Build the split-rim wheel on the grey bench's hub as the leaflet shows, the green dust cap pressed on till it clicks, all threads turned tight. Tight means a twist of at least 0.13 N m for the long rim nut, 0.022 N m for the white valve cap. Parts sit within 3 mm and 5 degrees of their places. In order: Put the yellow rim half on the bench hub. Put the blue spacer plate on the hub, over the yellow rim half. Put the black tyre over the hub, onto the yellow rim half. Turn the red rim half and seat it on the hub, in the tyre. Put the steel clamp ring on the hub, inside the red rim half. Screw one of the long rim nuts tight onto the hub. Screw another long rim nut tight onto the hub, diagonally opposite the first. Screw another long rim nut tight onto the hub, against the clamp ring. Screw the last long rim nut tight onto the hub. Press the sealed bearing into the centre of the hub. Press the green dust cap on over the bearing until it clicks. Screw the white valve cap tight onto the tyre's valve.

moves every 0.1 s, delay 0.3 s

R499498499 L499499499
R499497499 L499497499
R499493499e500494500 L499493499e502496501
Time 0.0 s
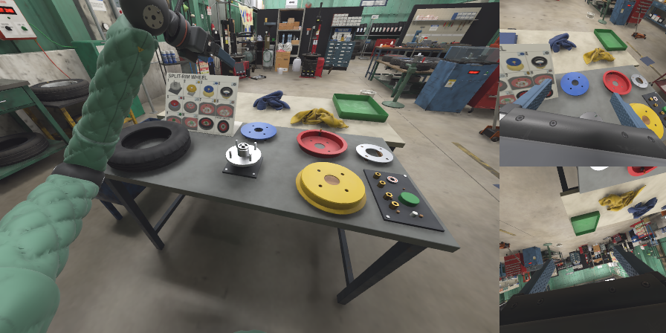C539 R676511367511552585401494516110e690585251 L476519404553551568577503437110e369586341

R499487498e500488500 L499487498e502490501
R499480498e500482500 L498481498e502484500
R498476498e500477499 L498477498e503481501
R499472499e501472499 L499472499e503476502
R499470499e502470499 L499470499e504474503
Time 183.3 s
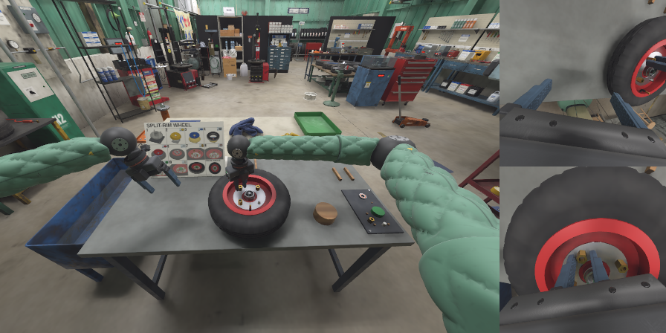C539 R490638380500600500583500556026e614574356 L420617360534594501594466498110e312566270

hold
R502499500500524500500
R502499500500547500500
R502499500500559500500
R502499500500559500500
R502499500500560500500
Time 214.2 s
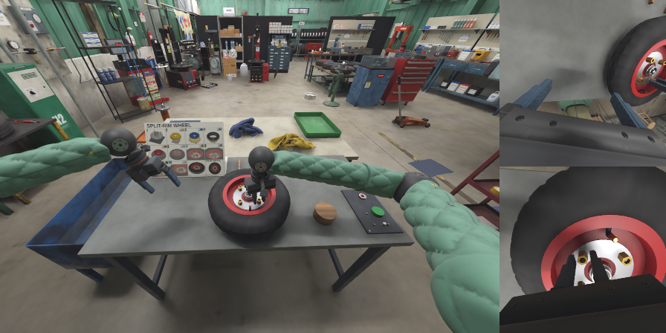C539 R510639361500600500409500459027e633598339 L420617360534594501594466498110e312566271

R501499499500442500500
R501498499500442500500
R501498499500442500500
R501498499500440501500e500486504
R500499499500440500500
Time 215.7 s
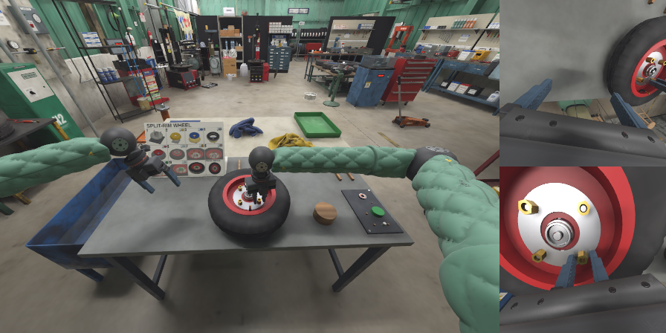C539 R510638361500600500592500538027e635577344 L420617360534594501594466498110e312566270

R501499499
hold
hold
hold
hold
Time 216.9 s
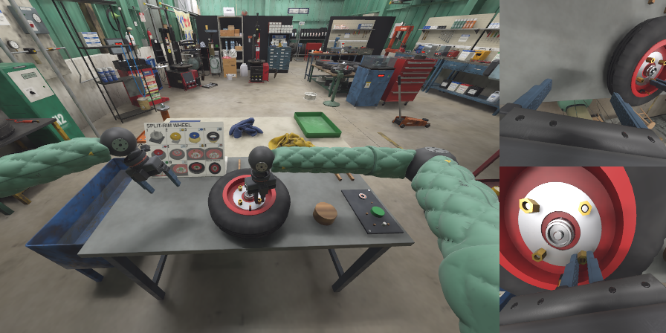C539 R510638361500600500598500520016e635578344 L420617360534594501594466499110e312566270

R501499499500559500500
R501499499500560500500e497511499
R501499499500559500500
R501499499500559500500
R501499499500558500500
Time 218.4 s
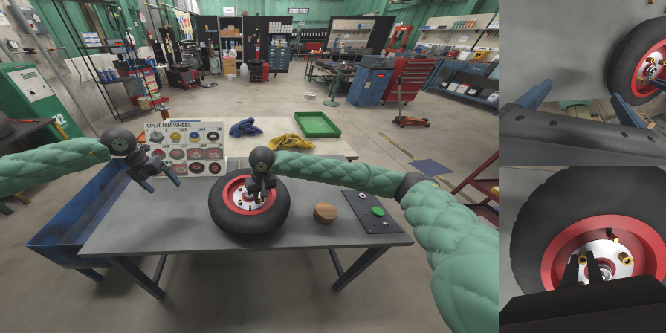C539 R510638362500600500402500478016e633599339 L420617360534594501594466498110e312566270

R501498498500558500500
R501498499500559500500
R501498499500557500511
R501498499500541501500e494512497
hold
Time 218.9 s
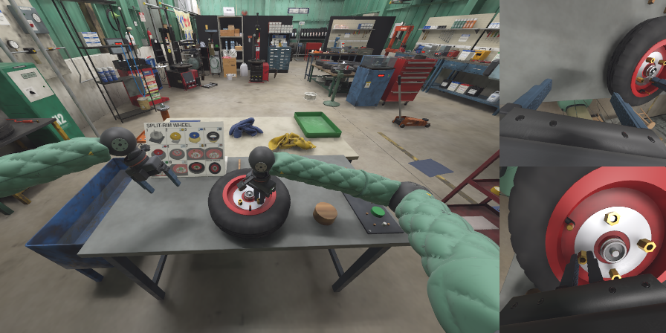C539 R510638361500600500432500573016e631608336 L420617360534594501594466498110e312566270

R500499499500503500500
R500500499500499500500
R500499499500481500500
R501498499500459500500
R501498499500445500500
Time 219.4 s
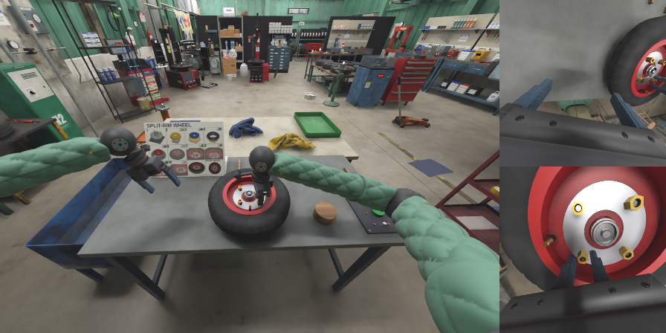C539 R510638362500600500482500598027e630612335 L420617360534594501594466498110e312566271

R502499499500441500500
R501499499500441500500
R501498499500441500500
R501498499500441500500
R501498499500441500500e502482506
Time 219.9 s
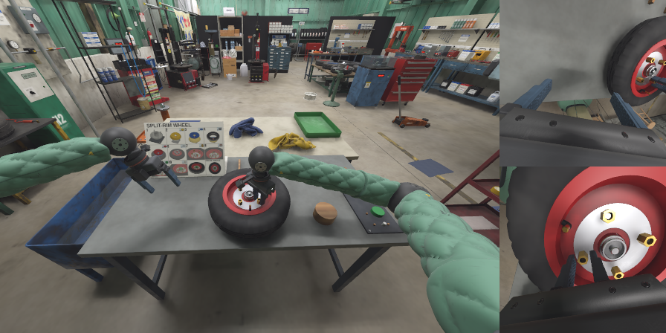C539 R510638362500600500424500565027e632606337 L420617360534594501594466498110e312566271

R501499499500442500500
R501499499500442500500
R501499499500442500500
R501498499500440500500
R501498499500441500500
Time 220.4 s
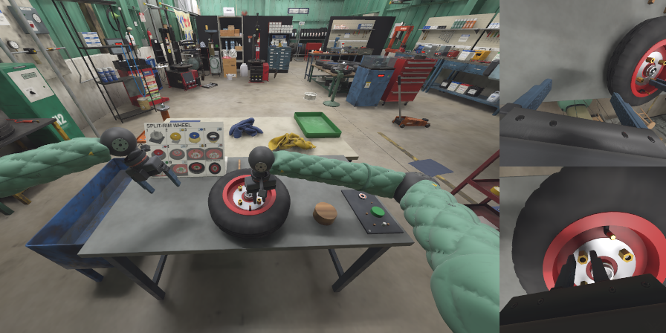C539 R510638362500600500406500467027e633598340 L420617360534594501594466498110e312566270

R501499499499442500500
R501498499500442501500e499484505
R501499499500442501500
R501498499500440500500
R500499499500440500500
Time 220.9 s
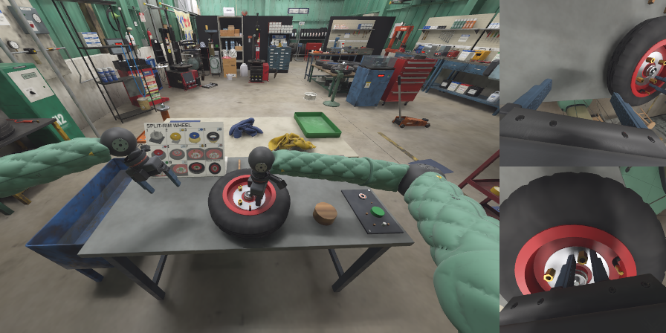C539 R510638361501600500481500402027e634591342 L420617360534594501594466498110e312566270

R500498499500442500500
R501499499500442500500
R501498499500442500500
R501499499500442500500
R501499499500440500500
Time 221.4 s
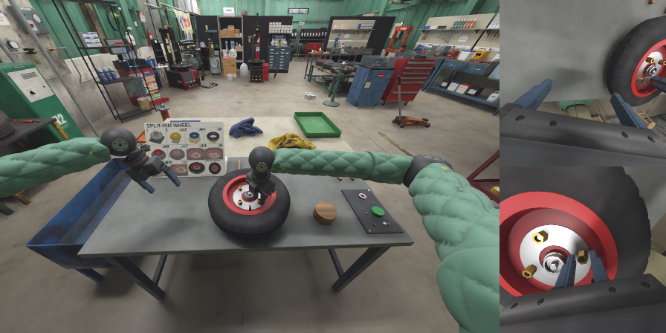C539 R510638361500600500575500434027e635583343 L420617360534594501594466498110e312566270

R501499499500442500500e499487504
R501498499500442500473
R501498499500456500500
hold
R501499499500495500500
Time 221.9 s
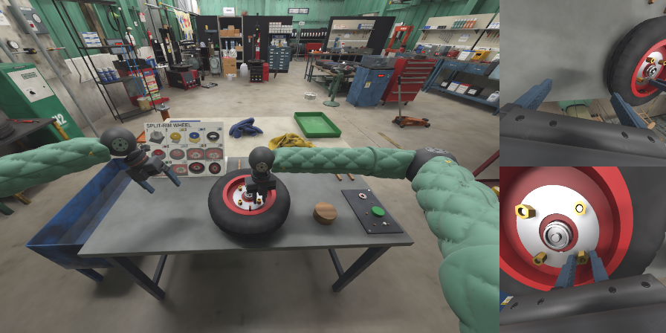C539 R510638361500600500595500531027e635577344 L420617360534594501594466498110e312566270

hold
hold
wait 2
R501499499500523500500
R501499499500546500500
R501499499500558500500
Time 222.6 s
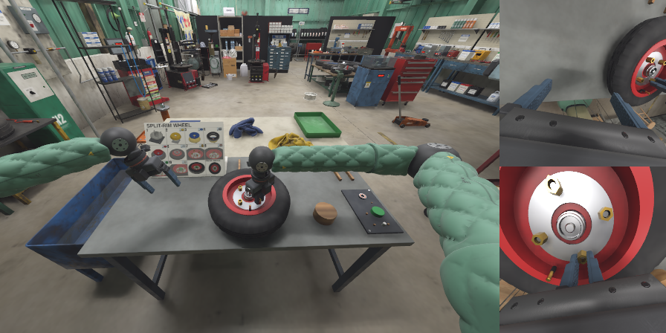C539 R510638361500600500576500565016e635575345 L420617360534594501594466498110e312566270

R501499499500559500500
R501499499500559500500e498511499
R501499499500560500500
R501499499500559500500
R501499499500559500500
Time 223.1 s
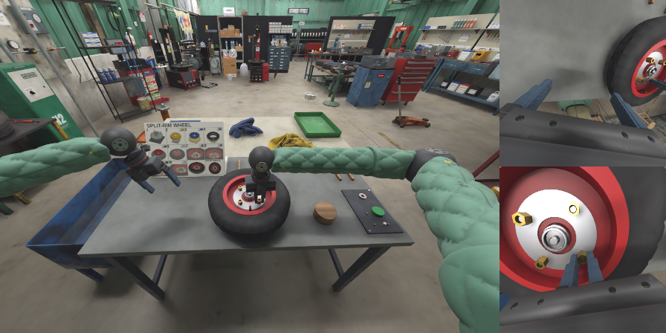C539 R510638361500600500600500499016e635579344 L420617360534594501594466498110e312566270

R501499499500558500500
R501499499500559500500
R501499499500558500500e496512499
R501499499500558500500
R501499499500559500500
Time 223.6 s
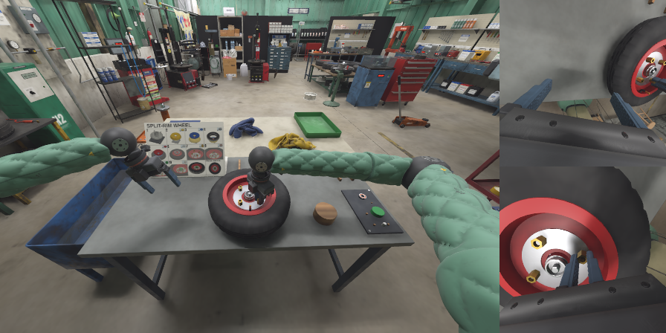C539 R510638361500600500549500413016e635586343 L420617360534594501594466498110e312566270

R501499499500560500500
R501498499500558500500
R501498499500559500500
R501498498500559500500
R501498498500559500500e496514497
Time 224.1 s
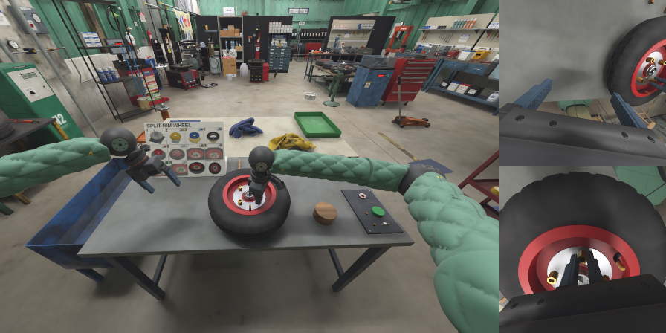C539 R510638362500600500450500413016e634592341 L420617360534594501594466498110e312566270

R501498498500558500500
R501498498500559500500
R501498498500559500500
R501498498500560500500
R501498498500558500500
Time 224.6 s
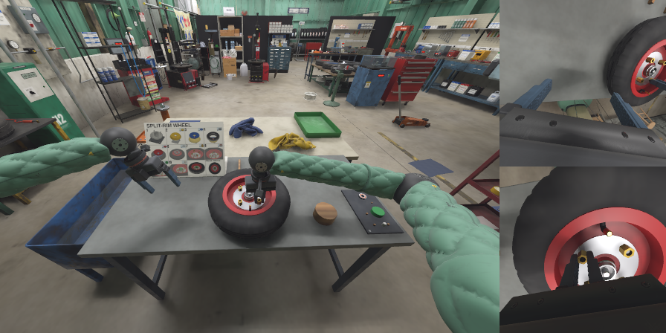C539 R510639361500600500400500498016e633600339 L420617360534594501594466498110e312566270

R500498498500559500500e493518496
R500498498500557500511
R500498498500541500500
R500498499500518500500
R501499499500504501500
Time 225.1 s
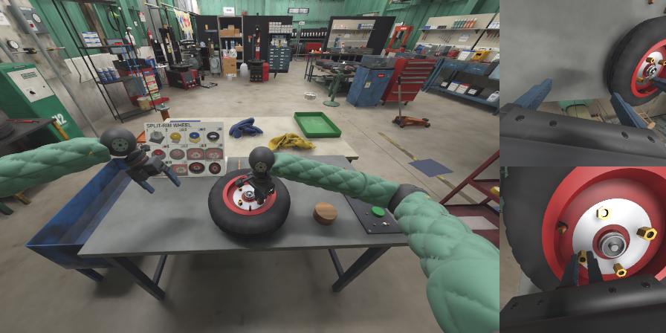C539 R510639361500600500447500585016e631609336 L420617360534594501594466498110e312566270

R501499499500499501500
R501499499500481500500
R501499500500459500500
R501499500500445500500
R501498499500442500500
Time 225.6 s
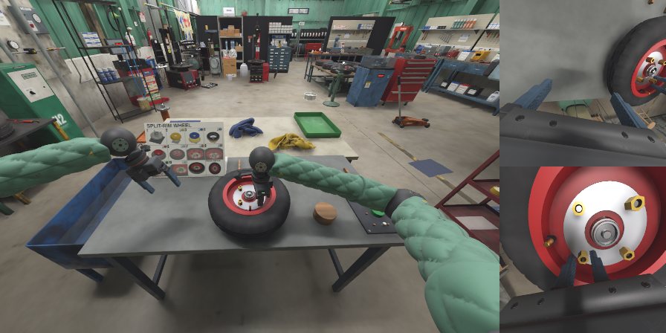C539 R510638361500600500481500598027e630613335 L420617360534594501594466498110e312566271

R501498498500441500500
R501498499500441500500e503481508
R501499499500442500500
R501498499500441500500
R501498499500440501500
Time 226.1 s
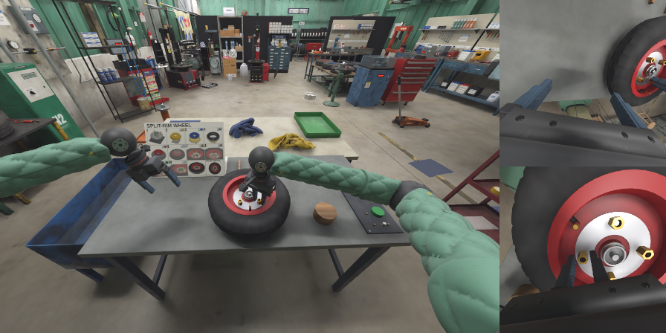C539 R510638361500600500412500548027e632605337 L420617360534594501594466498110e312566271

R501499499500441501500
R501499499500442500500
R501499499500442500500e499484506
R501498500500441500500
R501498499500441500500
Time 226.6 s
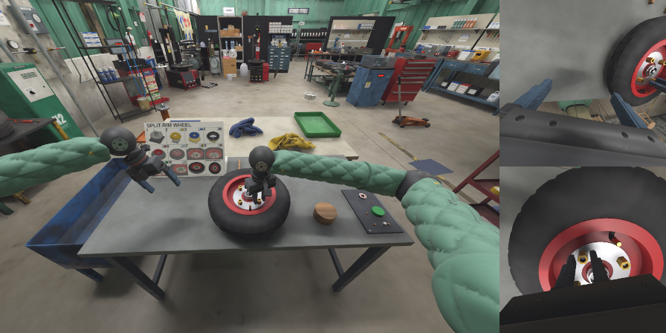C539 R510638362500600500414500448027e634596340 L420617360534594501594466498110e312566271

R501499499500441500500
R501499499500441501500
R501499499500441501500
R501498499500441500500e498486505
R500498499500441500500
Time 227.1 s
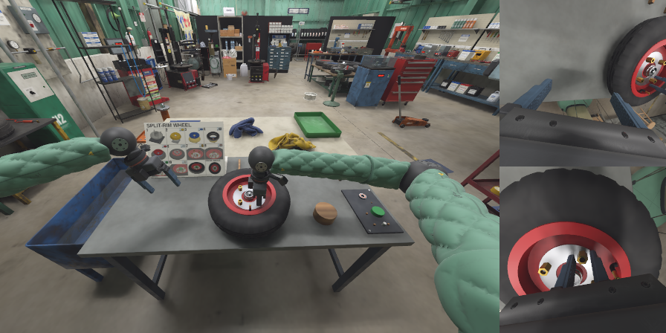C539 R510638361501600500501500400027e635588342 L420617360534594501594466498110e312566270

R500498499500442500500
R501499499500442500500
R501499499500442500500
R501499499500442500500
R501498499500441500500e498488504
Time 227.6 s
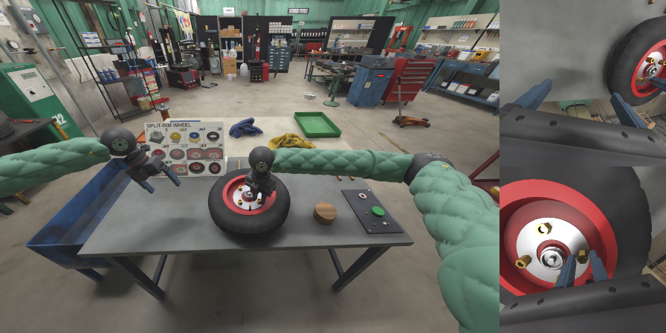C539 R510638361500600500587500450027e635582344 L420617360534594501594466498110e312566270

R501498499500442500473
R501498499500455500500
R501499499500479500500
R501499499500495500500
hold
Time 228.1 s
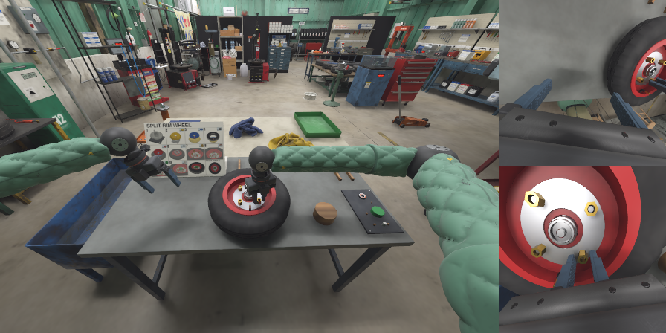C539 R510638361500600500587500549019e635576345 L420617360534594501594466498110e312566270

hold
R501499499500523500500
R501499499500546500500
R501499499500557500500
R501499499500559500500e499511499
